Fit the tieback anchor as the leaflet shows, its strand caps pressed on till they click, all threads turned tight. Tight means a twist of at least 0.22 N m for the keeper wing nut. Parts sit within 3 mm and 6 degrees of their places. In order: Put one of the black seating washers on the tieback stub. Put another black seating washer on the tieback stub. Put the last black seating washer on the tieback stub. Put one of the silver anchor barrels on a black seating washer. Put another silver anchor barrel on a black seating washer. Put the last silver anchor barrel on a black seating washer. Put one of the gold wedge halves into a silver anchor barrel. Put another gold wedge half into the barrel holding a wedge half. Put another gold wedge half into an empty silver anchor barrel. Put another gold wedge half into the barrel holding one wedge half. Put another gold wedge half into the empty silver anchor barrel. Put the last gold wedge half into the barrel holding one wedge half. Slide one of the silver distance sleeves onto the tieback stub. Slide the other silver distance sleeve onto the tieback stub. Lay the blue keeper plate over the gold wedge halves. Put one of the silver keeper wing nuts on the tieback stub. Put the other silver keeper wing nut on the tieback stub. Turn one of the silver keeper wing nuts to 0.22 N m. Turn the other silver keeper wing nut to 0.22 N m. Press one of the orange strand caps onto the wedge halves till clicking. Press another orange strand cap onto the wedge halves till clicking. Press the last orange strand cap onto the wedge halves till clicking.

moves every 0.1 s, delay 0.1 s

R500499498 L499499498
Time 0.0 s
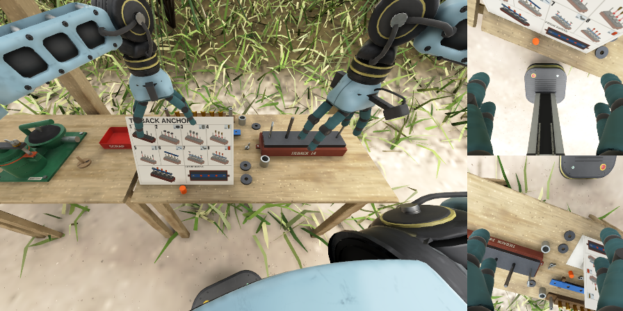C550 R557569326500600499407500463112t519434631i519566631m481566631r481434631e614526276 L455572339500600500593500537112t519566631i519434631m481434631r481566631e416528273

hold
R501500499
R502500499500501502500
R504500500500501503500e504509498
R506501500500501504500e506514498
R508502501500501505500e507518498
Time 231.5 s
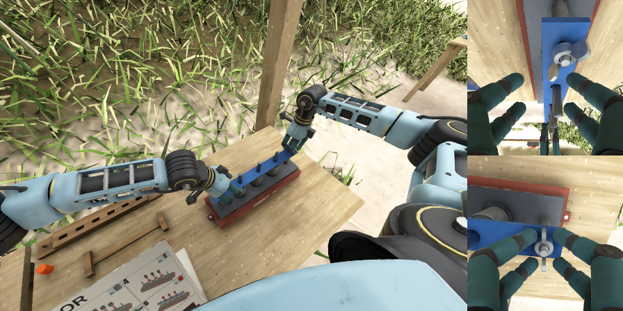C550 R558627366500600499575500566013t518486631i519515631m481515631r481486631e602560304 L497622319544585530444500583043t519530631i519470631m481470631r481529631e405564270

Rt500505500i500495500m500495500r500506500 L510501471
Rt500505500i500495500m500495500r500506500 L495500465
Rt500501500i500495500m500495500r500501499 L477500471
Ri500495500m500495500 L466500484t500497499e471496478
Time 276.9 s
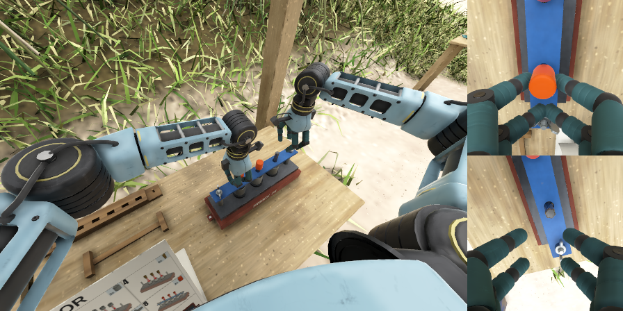C550 R547607354500600500468500595036t519474631i519526632m481526631r481474631e604551302 L501621327499600502556503417020t518516630i519480632m481495627r481507628e440553283

Lt500502500i500498500m500498500r500502500
Lt500504500i500496500m500496500r500504500
L499491498t500510500i500491499m500486501r500513501
L499473498t500511500i500493499m500484502r500515502
L499455498t500505500i500497499m500486502r500513502
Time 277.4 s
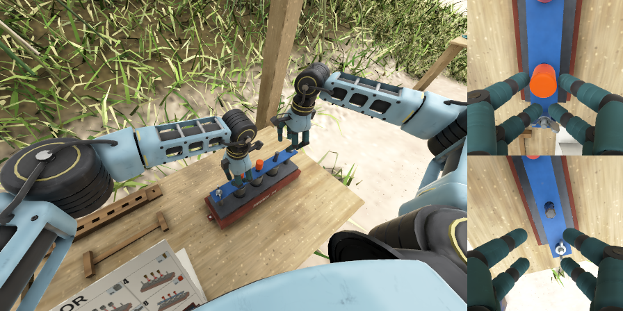C550 R547607354500600500468500595036t519474631i519526632m481526631r481474631e604551303 L501618327499600502556503417036t518525630i519473632m481484629r481517629e439551283

L500442498t500501501m500491502r500508502
L500443498i500501500r500505502
L500452498i500501500m500497501r500503501
L499467499
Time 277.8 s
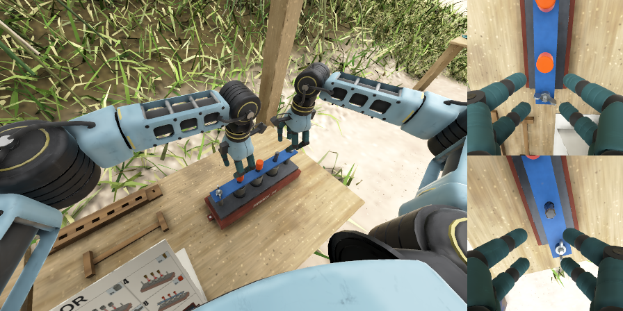C550 R547607354500600500468500595036t519474631i519526632m481526631r481474631e604551303 L501600327499600503556503417037t518526631i519473631m481475631r481525631e438543282

hold
hold
hold
L500499498m500499500
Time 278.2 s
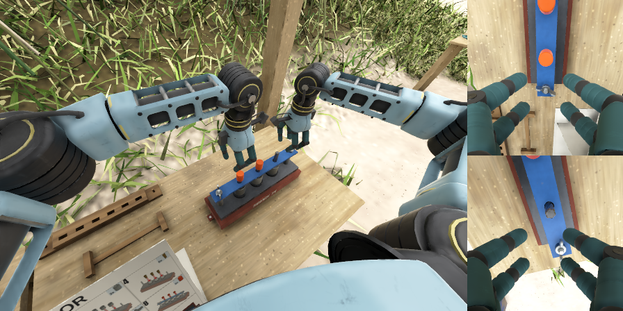C550 R547607354500600500468500595036t519474631i519526632m481526631r481474631e604551303 L501596327499600502556503417037t518526631i519473631m481474631r481526631e439541282

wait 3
L498500498
L497500497
L497500497
hold
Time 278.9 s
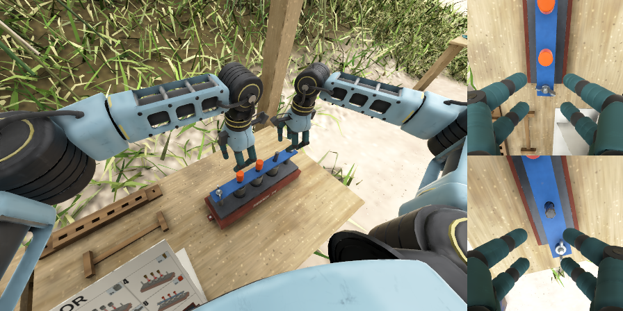C550 R547607354500600500468500595036t519474631i519526632m481526631r481474631e604551303 L501596327499600502556503417037t518526631i519473631m481474631r481526631e438541282

hold
hold
B499500501
B492503505
B479507514
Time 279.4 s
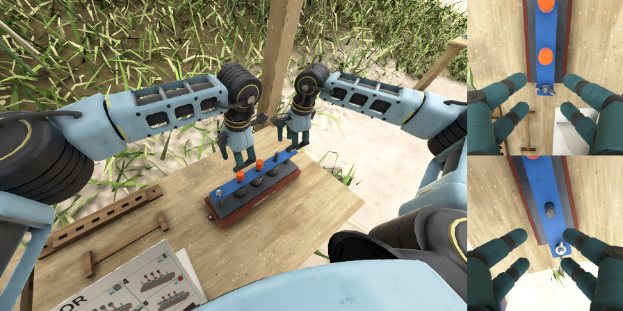C550 R547607354500600500468500595036t519474631i519526632m481526631r481474631e604551302 L501596327499600502556503417037t518526631i519473631m481474631r481526631e438541280

B465512523
B454515530
B447518534
B443518536
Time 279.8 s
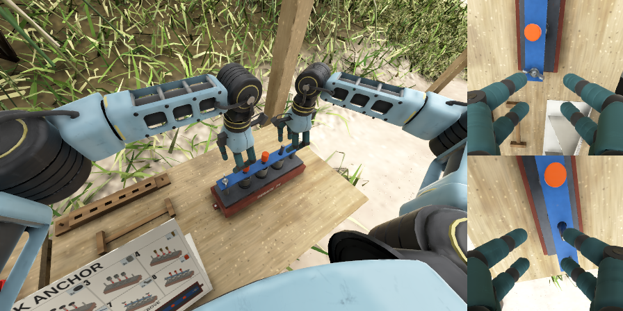C550 R547607353500600500468500595036t519474631i519526632m481526631r481474631e604551299 L501596326499600502556503417037t518526631i519473631m481474631r481526631e437541276

B444518536
B448517534
L500501502 B456514529
B467511522
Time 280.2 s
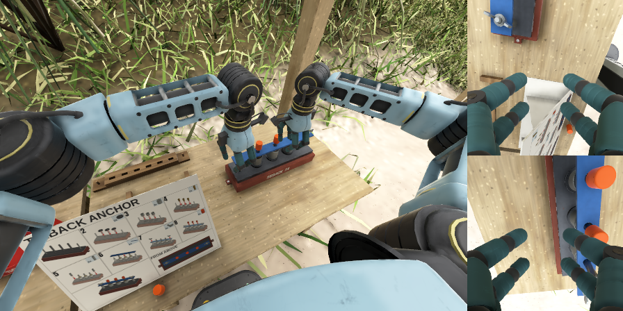C550 R548607355500600500468500595036t519474631i519526632m481526631r481474631e603552303 L501596327499600503556503417037t518526631i519473631m481474631r481526631e438541280

B480507514
hold
hold
hold
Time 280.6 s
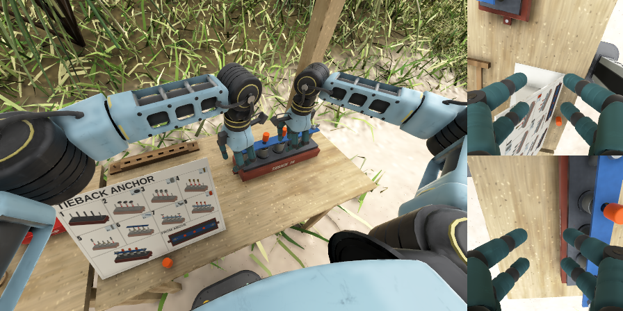C550 R548607355500600500468500595036t519474631i519526632m481526631r481474631e604552305 L501596328499600503556503417037t518526631i519473631m481474631r481526631e439541284

hold
hold
R499496494
hold
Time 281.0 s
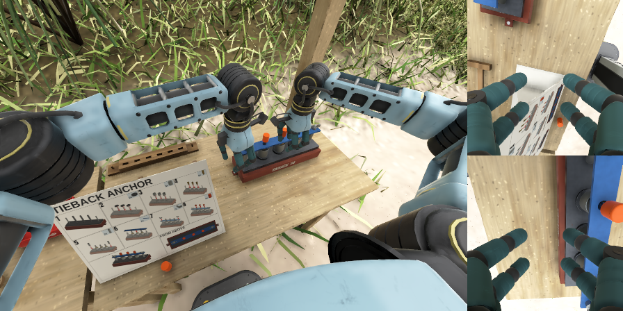C550 R547607354500600500468500595036t519474631i519526632m481526631r481474631e604551302 L501596327499600502556503417037t518526631i519473631m481474631r481526631e438541281

hold
hold
hold
hold
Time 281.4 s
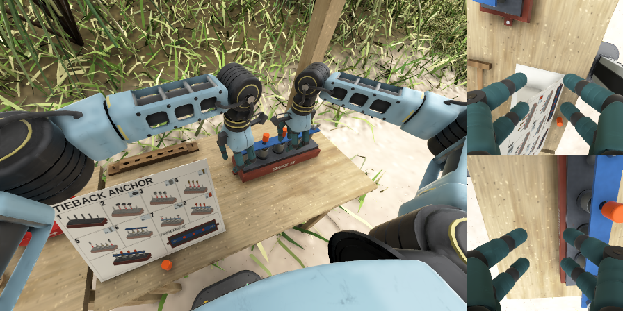C550 R547607354500600500468500595036t519474631i519526632m481526631r481474631e604551302 L501596327499600502556503417037t518526631i519473631m481474631r481526631e438541282

hold
L478494493500499500500
L456489489
L436484485499498499500
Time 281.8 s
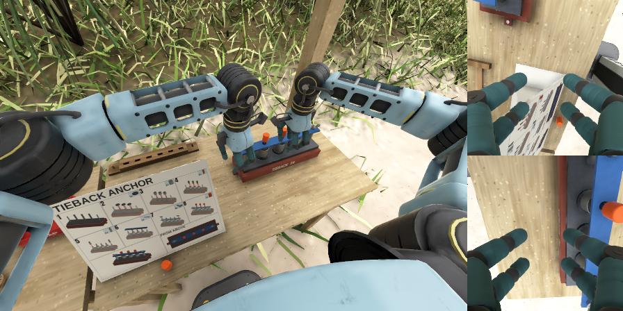C550 R547607354500600500468500595036t519474631i519526632m481526631r481474631e604551303 L497595326499600503557503418037t518526631i519473631m481474631r481526631e431540281

L427482482
L424480481498498499500
L424480481498498500500
L426481481498497500500
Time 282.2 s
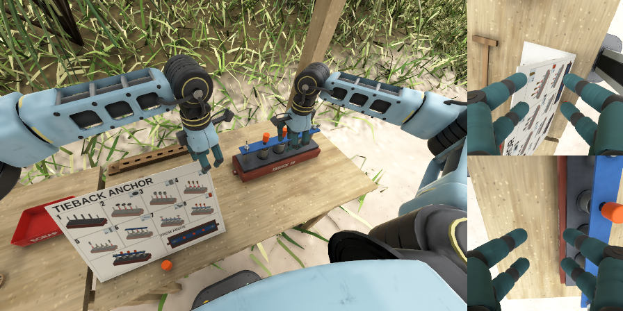C550 R548607354500600500468500595036t519474631i519526632m481526631r481474631e605551303 L474589321500600502558501419037t518526631i519473631m481474631r481526631e410538273

L429482482
L438484484
L449487487499499501500
L468492491499499501500
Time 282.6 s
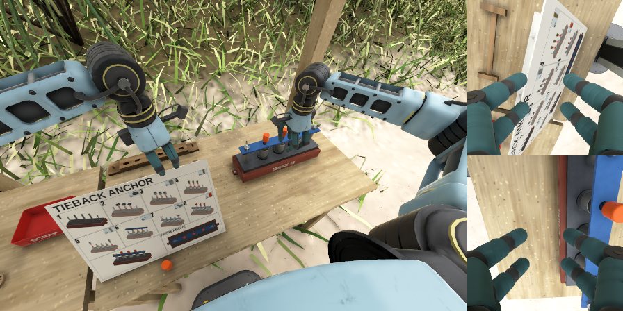C550 R548607354500600500468500595036t519474631i519526632m481526631r481474631e605551303 L451583316501600501560501420037t518526631i519473631m481474631r481526631e395538261

L484496495
hold
hold
hold
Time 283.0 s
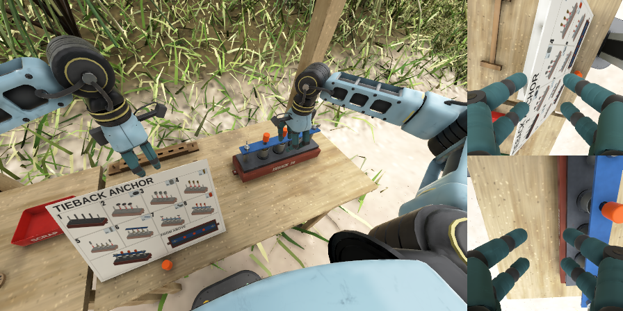C550 R548607355500600500468500595036t519474631i519526632m481526631r481474631e605551303 L445582314500600500561500421037t518526631i519473631m481474631r481526631e393538259

hold
R481504482500506500500t500488500i500512499m500513500r500488500
R463509466500512500500t500477500i500522499m500523500r500478500
R449513453500516500500
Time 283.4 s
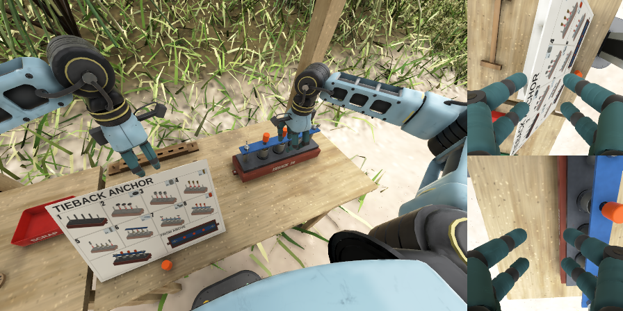C550 R545608352500600500471500596048t519467631i519532631m481532631r481469631e604552303 L445582314500600500561500421037t518526631i519473631m481474631r481526631e393538259

R444514449500518500500i500513500m500513500r500487500
R442514447500519501500
R442515446500519501500e471503526
R442515446500519501500
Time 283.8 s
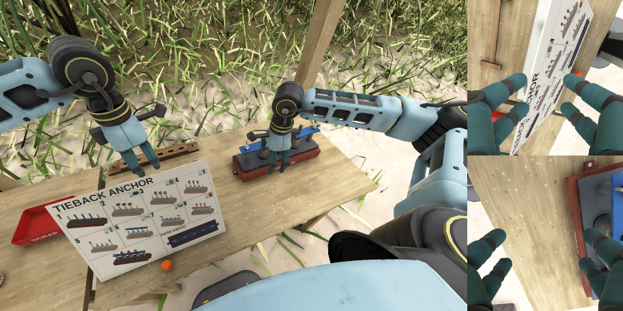C550 R526613336500600500492500600081t519451631i519548631m481548631r481452631e597553310 L445582314500600500561500421037t518526631i519473631m481474631r481526631e393538259

R442515446499519501500
R442515446499519501500
R441515446499519501500
R441515446500519501500
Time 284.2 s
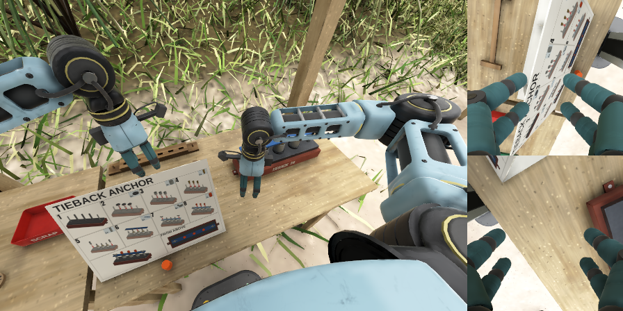C550 R507618318501600500514500599081t519451631i519549631m481548631r481452631e580556321 L445582314500600500561500421037t518526631i519473631m481474631r481526631e393538259

R441515445500519501500
R442515446500519501500e424514512
R442515446500519501500
R442515446500519501500
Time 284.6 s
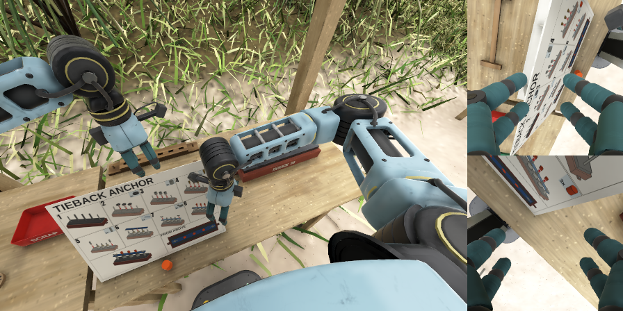C550 R487623300501600500536499593081t519451631i519549631m481548631r481452631e555561326 L445582314500600500561500421037t518526631i519473631m481474631r481526631e393538259

R442515446500519502500
R442515446500519502500
R442516446500519502500
R444521448500519501500
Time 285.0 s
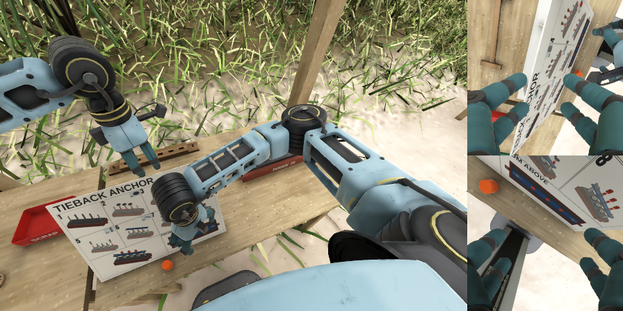C550 R468629282501600500556499583081t519451631i519549631m481548631r481452631e529568320 L445582314500600500561500421037t518526631i519473631m481474631r481526631e393538259

R447529451500519501500
R458540461500519502500 L501499499
R471548473500517502500
R484545485500513502500
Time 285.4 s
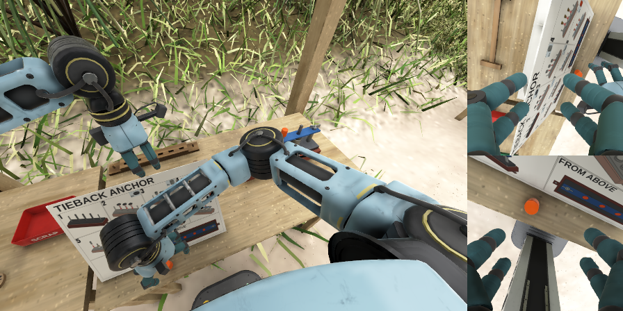C550 R452640267502600500573499569081t519451631i519549631m481548631r481452631e513575308 L446582314500600500561500421037t518526631i519473631m481474631r481526631e394538260

R493536493500509502500
R498522498500506502500
hold
hold
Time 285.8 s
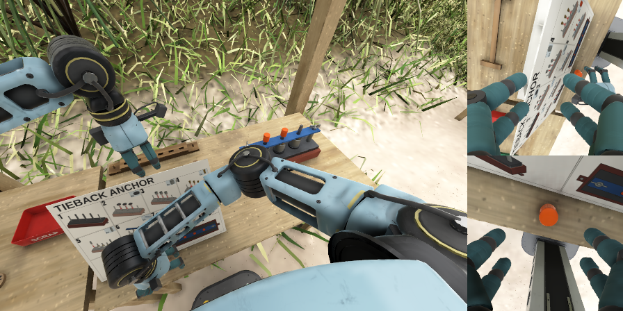C550 R448651264500600500580500560081t519451631i519549631m481548631r481452631e511580305 L445582314500600500561500421037t518526631i519473631m481474631r481526631e394538259

hold
hold
R502508503t500507501i500495500m500494500r500505500
R502517506t500513501i500489500m500488500r500511500
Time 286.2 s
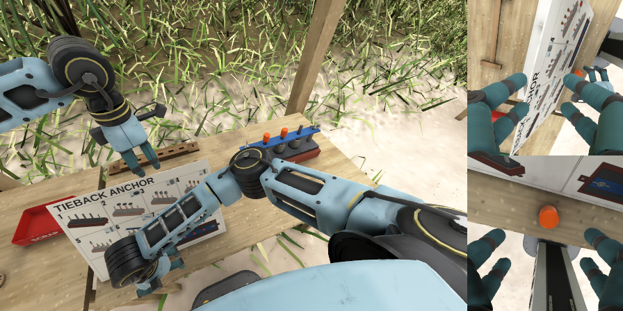C550 R448652265500600500580500560079t519453631i519548631m481548631r481452631e512580305 L445582314500600500561500421037t518526631i519473631m481474631r481526631e394538259

R502525506501500500500t500513500i500489500m500488500r500511500
R502526504t500511500i500489500m500488500r500511500
R501522501t500512500i500488500m500488500r500511500
R501516499t500512500i500488500m500488500r500512500
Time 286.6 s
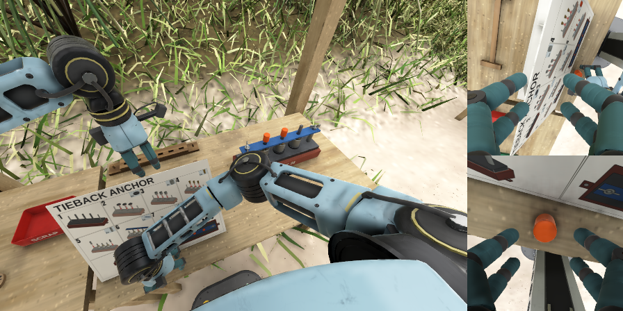C550 R449661266500600500580499560050t519469631i519535631m481533631r481466631e512583303 L445582314500600500561500421037t518526631i519473631m481474631r481526631e394538259

Rt500512500i500488500m500488500r500512500
Rt500513500i500487500m500487500r500513500
Rt500511500i500487500m500487500r500513500
Rt500506500i500488500m500494500r500512500
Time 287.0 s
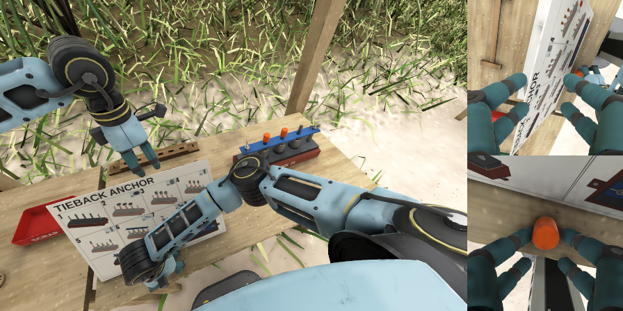C550 R448663266500600500580500560021t519484632i519521632m481518631r481480632e512584302 L445582314500600500561500421037t518526631i519473631m481474631r481526631e394538259

Rt500501499i500499499m500494499r500506499
R501500500t500506498i500492497m500494498r500505498
Rt500514494i500481492m500484493r500514493
Rt500520491i500471487m500477488r500522488
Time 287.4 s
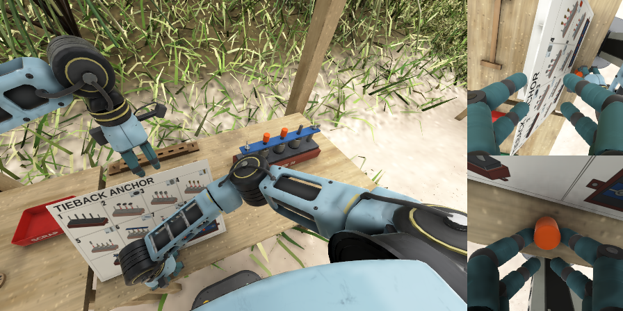C550 R448663266500600501580500560019t519485631i519520632m481510629r481490629e512584302 L445582314500600500561500421037t518526631i519473631m481474631r481526631e394538259

R501498500t500521490i500468484m500478487r500522487
R502493500m500483490r500517490
R502478500t500519491
R502461499
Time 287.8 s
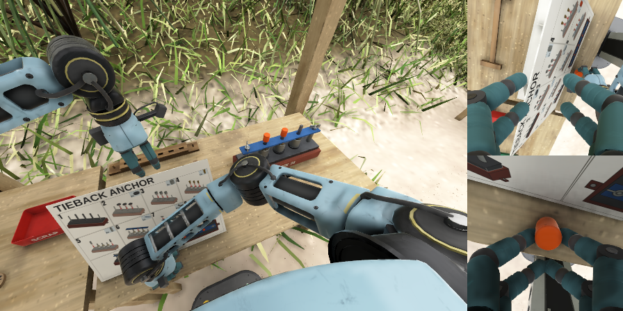C550 R449660266500600501580500560018t519486631i519520632m481505627r481494627e512583303 L445582314500600500561500421037t518526631i519473631m481474631r481526631e394538259

R504442501
R509432506
R523437519
R538450532
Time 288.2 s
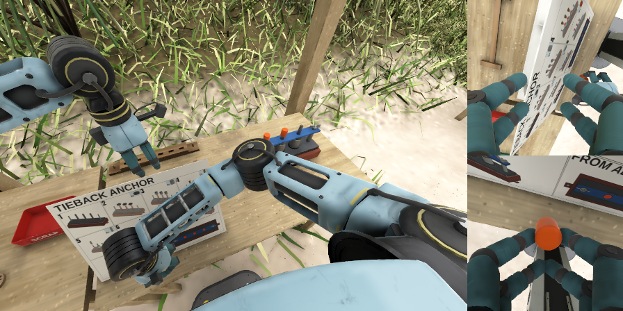C550 R451640269499600501580500560018t519486630i519520632m481505627r481494627e515574310 L445582314500600500561500421037t518526631i519473631m481474631r481526631e394538260

R551466544e556483537
R558478551e567486534
R562486553e572488527
R562489553
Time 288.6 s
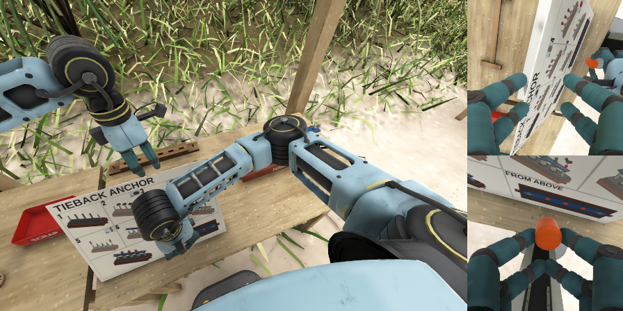C550 R469631285499600500580501560018t519486630i519520632m481505627r481494627e535569322 L445582314500600500561500421037t518526631i519473631m481474631r481526631e393538259

R562489553
R562489553
R562489554
R562489554
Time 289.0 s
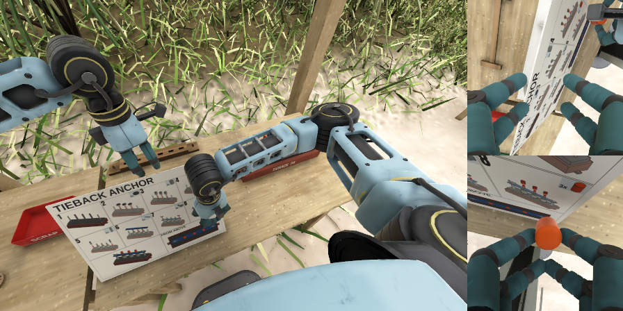C550 R489627303499600501580501560018t519486630i519520632m481505627r481494627e562563325 L445582314500600500561500421037t518526631i519473631m481474631r481526631e393538259

R561489554
R561489553
R561490553500500499500
R561490554
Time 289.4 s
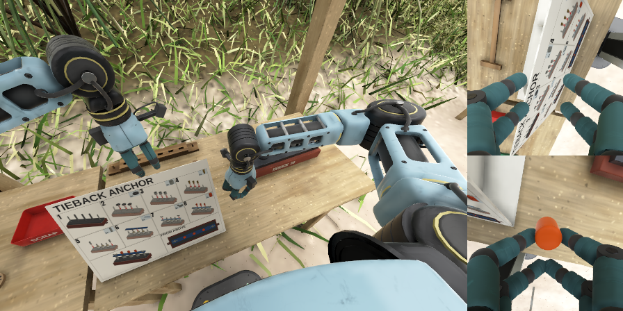C550 R509624322499600500580500560018t519486630i519520632m481505627r481494627e585559318 L445582314500600500561500421037t518526631i519473631m481474631r481526631e393538259

R561489554
R562489554
R562489554
R561489554
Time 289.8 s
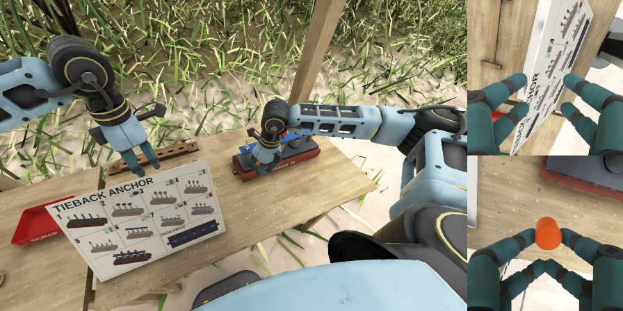C550 R530620341499600500580501560018t519486630i519520632m481505627r481494627e599556308 L445582314500600500561500421037t518526631i519473631m481474631r481526631e393538259

R561489554
R561489554
R561489554
R561489553e500494502
